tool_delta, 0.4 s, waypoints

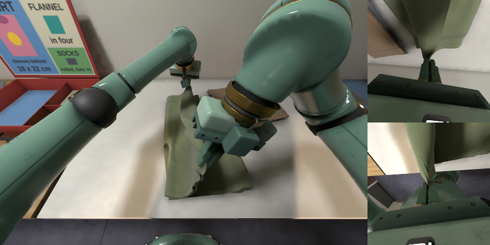R 42 244 109, -32 93 -19, 94 33 -1, 4. L 16 327 505, 10 90 43, -97 0 23, 4. Base. Head 0 50. Camera 447, 0 77 64, 100 0 0

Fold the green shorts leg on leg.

R509543523507502496502 L501490514502494475501
